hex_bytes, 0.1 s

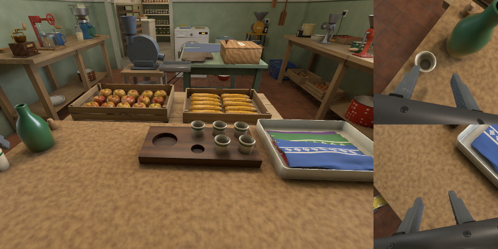R 343 233 167, -36 91 22, 54 0 84, 46. L -496 292 346, -17 87 47, 94 -1 35, 56. Base. Head 15 33. Camera 1166, 0 54 84, 100 0 0

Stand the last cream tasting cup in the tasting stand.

80080080080080080094E8177B38108117FF7E07D1800800800800800
